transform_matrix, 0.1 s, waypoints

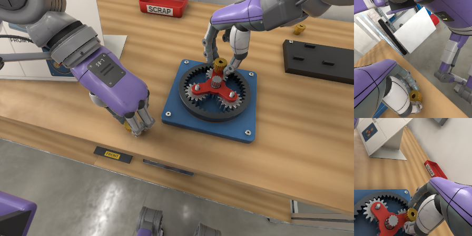R 473 1 69, 1 0 -100, 67 75 0, 30, tips 15 24 124, 24 69 125, 6 70 125, -10 40 66. L 310 144 24, 0 0 -100, 26 97 0, 20, tips 16 -28 124, 24 -63 125, 6 -63 126, -10 -43 56. Base. Head 15 60. Camera 189 17 303, 49 13 -86, 26 -96 0
right matrix: -0.746 0.666 0.006 0.473 0.666 0.746 -0.005 0.001 -0.008 0.000 -1.000 0.069; gripper: 0.030; thumb: 0.015 0.024 0.124; index: 0.024 0.069 0.125; middle: 0.006 0.070 0.125; ring: -0.010 0.040 0.066
left matrix: -0.966 0.258 0.001 0.310 0.258 0.966 -0.002 0.144 -0.001 -0.001 -1.000 0.024; gripper: 0.020; thumb: 0.016 -0.028 0.124; index: 0.024 -0.063 0.125; middle: 0.006 -0.063 0.126; ring: -0.010 -0.043 0.056
base: 0.000 0.000 0.000
head: 0.267 1.043

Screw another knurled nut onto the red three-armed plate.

right matrix: -0.938 0.347 -0.004 0.475 0.347 0.938 0.002 0.002 0.004 0.000 -1.000 0.069; thumb: 0.014 0.024 0.124; middle: 0.006 0.070 0.126; ring: -0.010 0.040 0.065
left matrix: -0.967 0.254 0.004 0.309 0.254 0.967 0.002 0.144 -0.003 0.003 -1.000 0.023; gripper: 0.006; thumb: 0.016 -0.040 0.121; index: 0.023 -0.058 0.123; middle: 0.006 -0.057 0.123
head: 0.269 1.040
